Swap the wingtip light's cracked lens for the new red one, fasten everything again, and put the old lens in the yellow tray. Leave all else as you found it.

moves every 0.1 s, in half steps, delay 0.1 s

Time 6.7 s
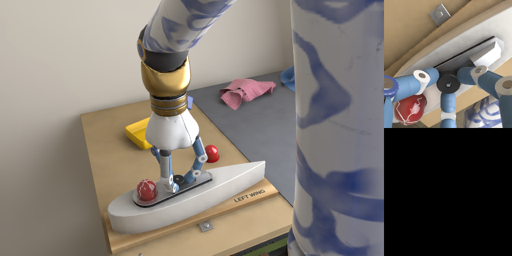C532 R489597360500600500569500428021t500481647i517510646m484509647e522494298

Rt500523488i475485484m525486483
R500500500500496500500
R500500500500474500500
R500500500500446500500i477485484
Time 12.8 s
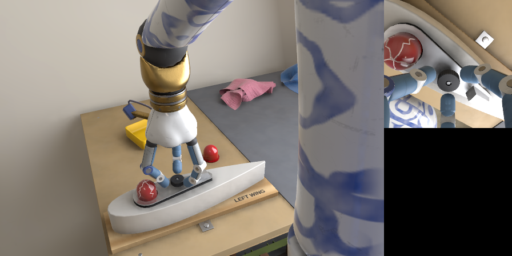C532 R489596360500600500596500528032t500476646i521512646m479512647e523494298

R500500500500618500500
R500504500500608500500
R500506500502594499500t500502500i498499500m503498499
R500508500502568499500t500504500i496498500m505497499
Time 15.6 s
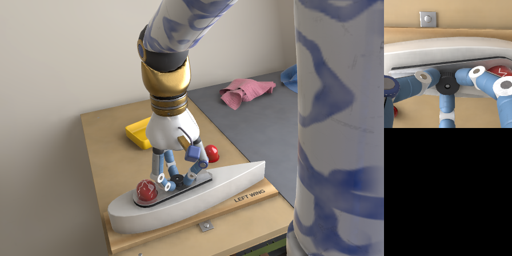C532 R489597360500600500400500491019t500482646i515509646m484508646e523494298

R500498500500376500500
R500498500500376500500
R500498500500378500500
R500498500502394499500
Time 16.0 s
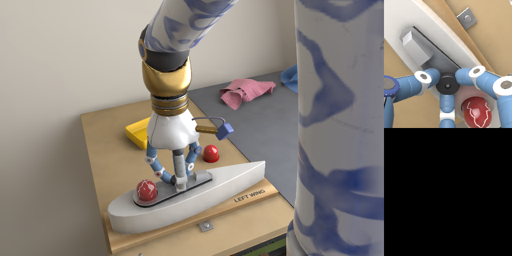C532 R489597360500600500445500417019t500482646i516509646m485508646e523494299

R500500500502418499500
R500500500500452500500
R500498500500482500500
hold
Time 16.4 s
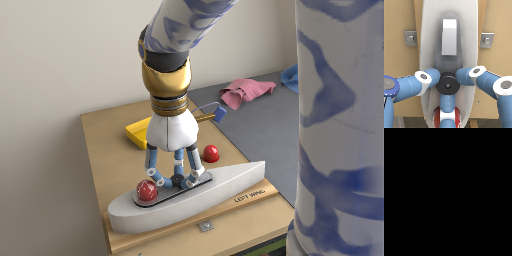C532 R489597360500600500491500400019t500482646i516509646m485508646e523494299

hold
R500496500t500510496i488493494m513494494
R500494500500502500500t500503499i496498498m505498498
R500490500500512500500t500499500i501500500m499500500
R500488500500530500500t500499500i501501500m499500500
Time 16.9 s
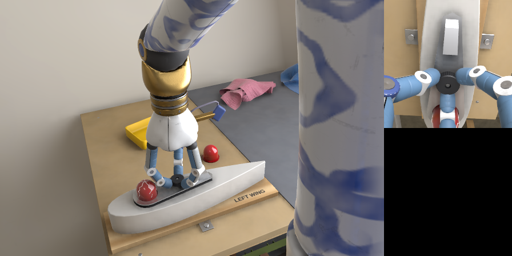C532 R489597360500600500490500401021t500481646i517509646m484509646e523494298

R500490500500564500500t500498499i501501499m499501499
R500494500500596500500t500498499i501501499m498501499
R500498500500616500500t500497500i502501500
R500500500500622500500t500498500m497502500
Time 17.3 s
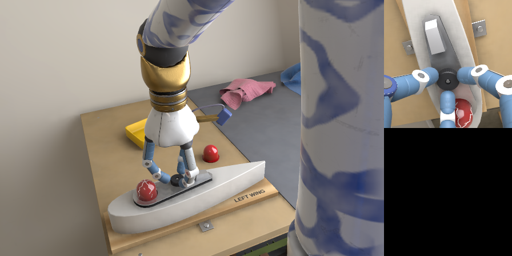C532 R489595360500600500441500419025t500479645i518510645m482510646e524494297

R500500500500624500500t500498501i502501501m497502501
R500500500500624500500i502501501
R500500500501624502500
R500500500501624502500i501501500m499501500
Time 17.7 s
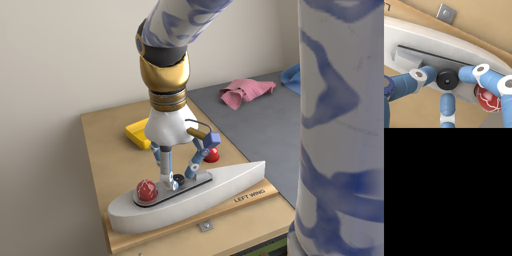C532 R489595360501600500400501494031t500476646i520511646m479511646e524494298

R500500500498624501500
R500498500498624501500
R500500500500624500500t500499500
R502500499500624500500
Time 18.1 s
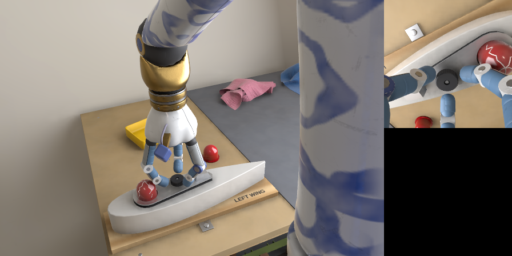C532 R489595360500600500433500574032t500476646i521512646m479512646e523494298

R500500500501622502500
R500500500501622502500
R499500498500624500500
R500498500500624500500
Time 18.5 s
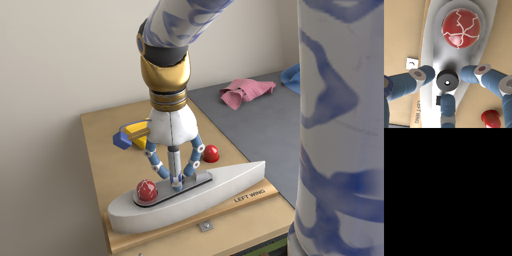C532 R489595360500600500515500599033t500475646i521512646m479512646e523494298

R500498500500624500500
R500500500500624500500
R500500500500624500500
R500500500500622500500
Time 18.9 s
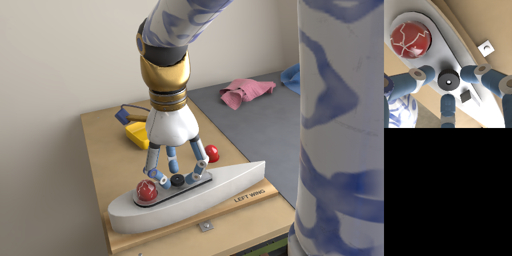C532 R489595360500600500586500550033t500475646i521512646m479512646e523494298

R502500499500622500500
R500500500500622500500
R500502500500612500500
R500506500502596499500t500502500i498499500m502499500
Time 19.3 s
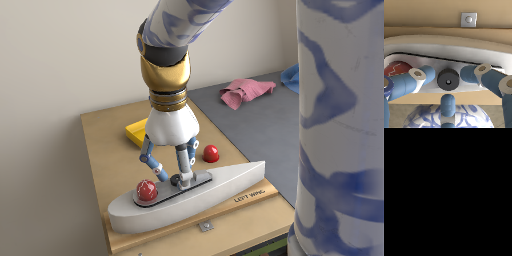C532 R489595360500600500594500466033t500475646i521512646m479512646e523494298

R500508500502568499500t500505500i496498500m504498500
R500510500500542500500
R500506500500522500500t500505500i496498500m504498500
R500502500500504500500t500505500i496498500m504498500
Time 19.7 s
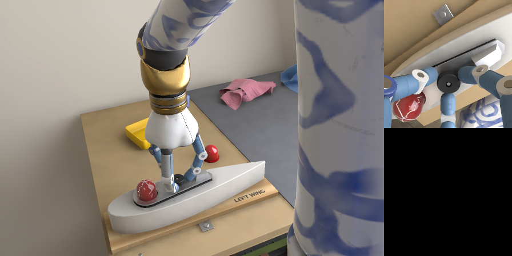C532 R489597360500600500570500429025t500480646i518510646m482510646e523494298

R500500500500474500500t500505500i501500500m504498500
R500500500500444500500t500499500m502499500
R500500500500414500500t500505497i493495496m506496496
R500500500500392500500t500510495i485491493m513493493
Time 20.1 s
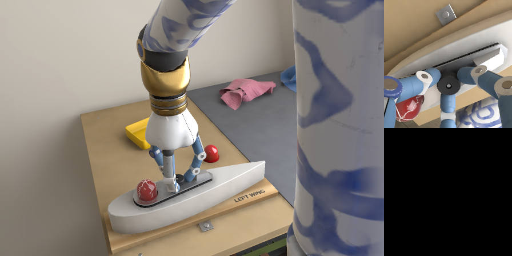C532 R489597360500600500586500449023t500481647i518511647m483509647e523494298

R500500500500380500500t500515493i481489490m518491490
R500498500500378500500
R500498500500380500500m518492490
R500498500500378500500i483489491
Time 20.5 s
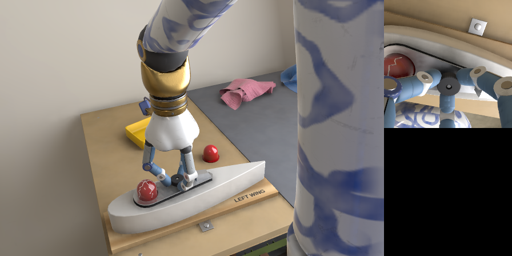C532 R489597360500600500595500531019t500483646i516510646m484508646e523494298

R500498500500378500500
R500498500500380500500
R500498500500378500500
R498498501500378500500
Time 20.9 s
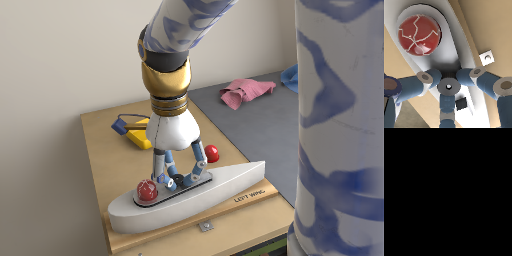C532 R489597360500600500537500593019t500483646i516510646m484508646e523494298

R498498501499378498500
R498498501499378498500
R498498501500380500500i484488491m519493490
R498498501500378500500
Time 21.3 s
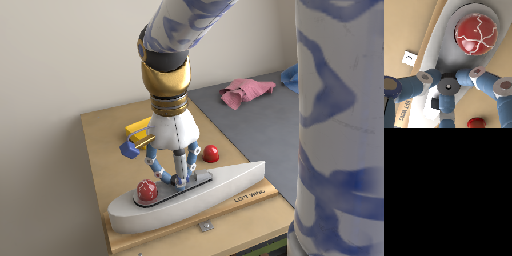C532 R489597360500600500453500588019t500483646i515510646m484508646e523494298

R498498501500378500500
R498498501500380500500
R498498499500380500500
R498498499500378500500
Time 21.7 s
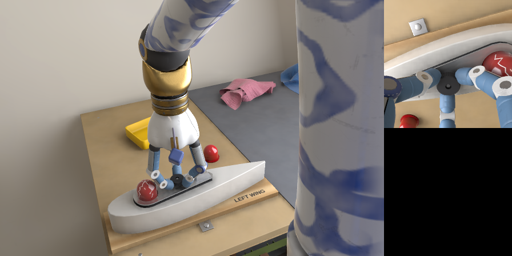C532 R489597360500600500402500521019t500483646i516509646m484508646e523494298

R498498499500378500500
R498498499500378500500
R498498499502378499500
R499498498502378499500
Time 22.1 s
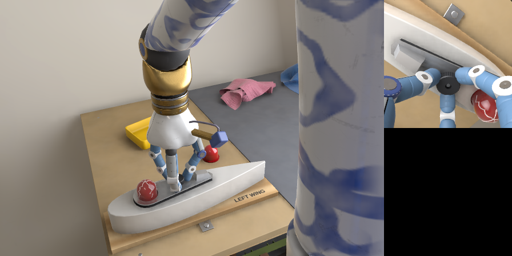C532 R489597360500600500422500438019t500482646i516508647m485508646e523494299

R499498498500378500500
R499496498499382498500
R499496498500398500500
R499496498500418500500i482490490m517493491
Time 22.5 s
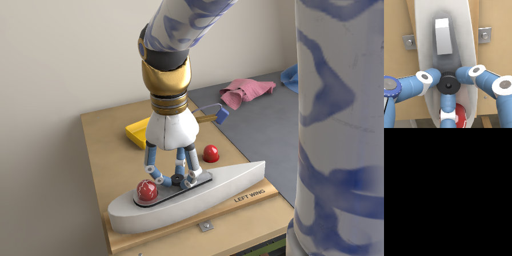C532 R489597360500600500495500400019t500482646i517508647m485509646e523494299

R499496498500452500500
hold
hold
hold
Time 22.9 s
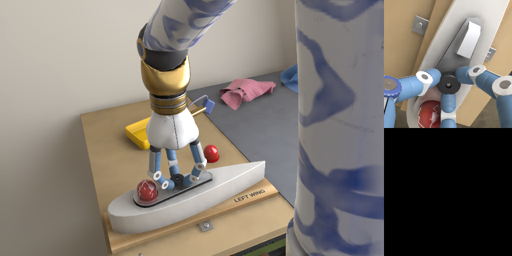C532 R489597360500600500524500403019t500482646i517508647m485509646e523494299

R499492498t500507497i490495495m509496496
R500490500500502500500t500499500i499500500m501500500
R500490500500512500500i501500500m499500500
R502490499500528500500t500499500i501501500m499501500
R502492499500562500500t500498499i501501499m498501499
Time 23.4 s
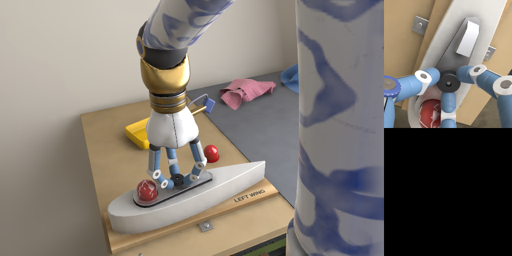C532 R489596360500600500518500402023t500480647i519509647m484510647e524494298

R500496500500596500500t500498499i502501499m498501499
R500498500500614500500t500496500i503502500m496502500
R500500500500618500500
R500500500500620500500i501502500
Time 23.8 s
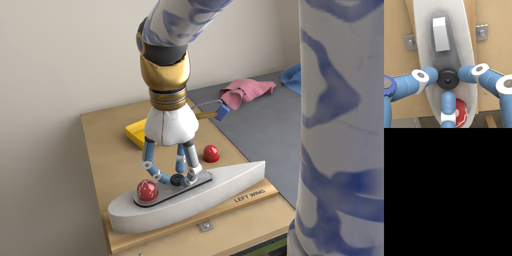C532 R489595360500600500452500412029t500477646i520510647m481511646e524494298

R500500500500622500500
R500500500500622500500m499500500
R500500500500620500500
R500500500500620500500
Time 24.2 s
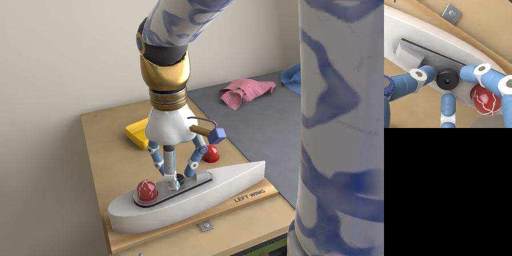C532 R489595360500600500402500480032t500476647i521512647m479512646e524494298

R500500500500622500500
R500500500501622502500
R500498500501620502500
R502498499500620500500
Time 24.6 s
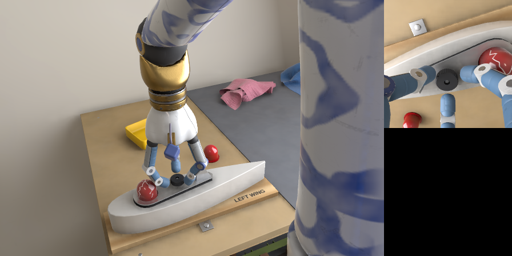C532 R489595360500600500422500562032t500476647i521512647m479512646e524494297

R500500500500622500500
R500500500500622500500
R500500500501620502500
R501500502501620502500
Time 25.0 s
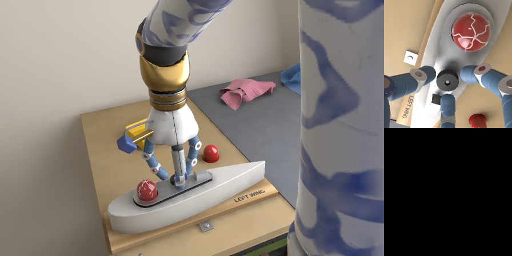C532 R489595360501600500497500600032t500476647i521512647m479512646e524494297

R500500500500622500500
R500498500500622500500
R500498500500622500500
R500500500501622502500
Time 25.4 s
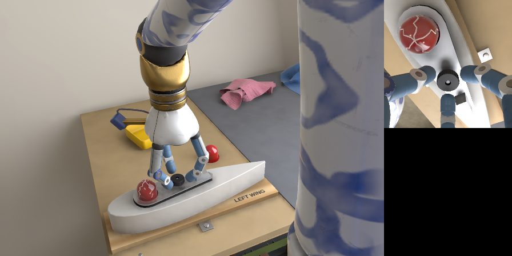C532 R489595360500600500575500566032t500476647i521512647m479512646e524494298

R500500500501622502500
R502500499500620500500
R500500500500618500500
R500502500500608500500
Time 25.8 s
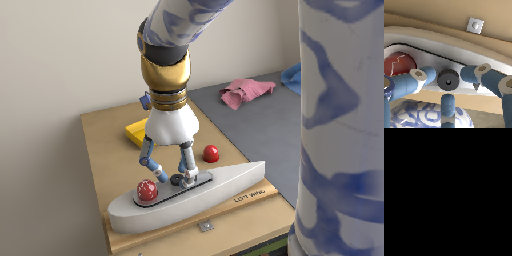C532 R489595360500600500599500485032t500476647i521512647m479512646e524494297

R500506500500594500500t500503500i498499500m502499500
R500508500500568500500t500505500i496498500m504498500
R500510500500542500500t500505500
R500506500500520500500t500505500i496497500m504498500
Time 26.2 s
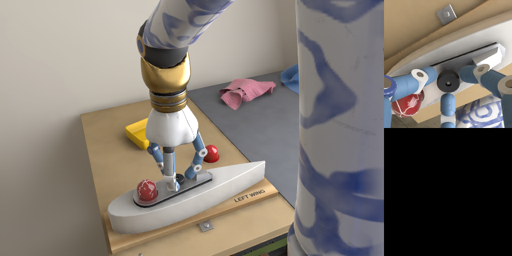C532 R489596360500600500574500433026t500479647i519511647m481511646e523494298

R500502500500504500500t500505500i496497500m504498500
R500500500500474500500t500500499i499500500m504498500
R500500500500444500500t500504498i495497497m504497498
R500500500500412500500t500509495i488493493m511494494
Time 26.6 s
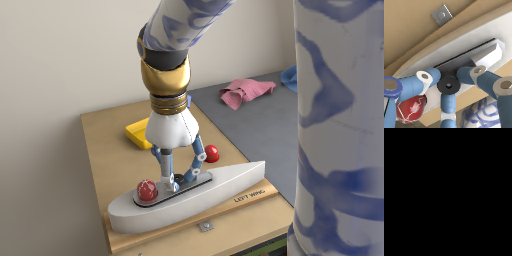C532 R489597360500600500578500438022t500481647i517511647m483509647e523494298

R500500500500390500500t500514494i484489491m516491491
R500500500500378500500t500514493i483489490m518491490
R500500500500376500500
R500498500500376500500
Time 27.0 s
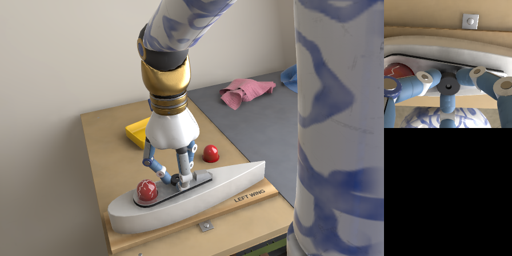C532 R489597360500600500599500512019t500483646i515510646m484509646e523494298

R500498500500376500500t500513494
R500498500500376500500i484489491
R500498500500376500500
R500500500500376500500
